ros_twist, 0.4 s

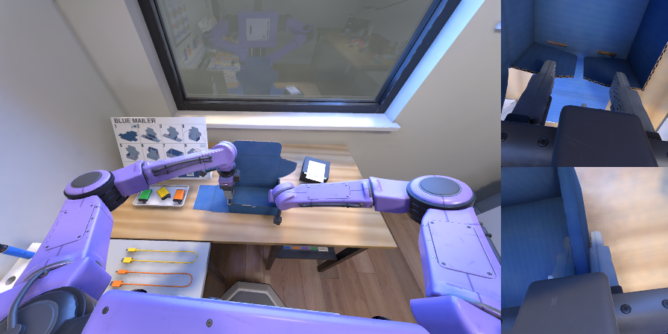R 509 -83 29, 49 1 -87, 2 -100 1, 15. L 496 125 87, 0 0 -100, -100 -4 0, 61. Base. Head 5 50. Camera 120 5 685, 65 6 -76, 9 -100 0

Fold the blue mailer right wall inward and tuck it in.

right_twist: {linear: {x: 0.001, y: 0.000, z: 0.030}, angular: {x: 0.00, y: 0.00, z: 0.00}}
right_gripper: {position: 0.012}
left_twist: {linear: {x: -0.001, y: 0.000, z: -0.002}, angular: {x: 0.00, y: 0.00, z: 0.00}}
left_gripper: {position: 0.061}
cmd_vel: {linear: {x: 0.000, y: 0.000}, angular: {z: 0.002}}
head: {pan: 0.00, tilt: 0.00}
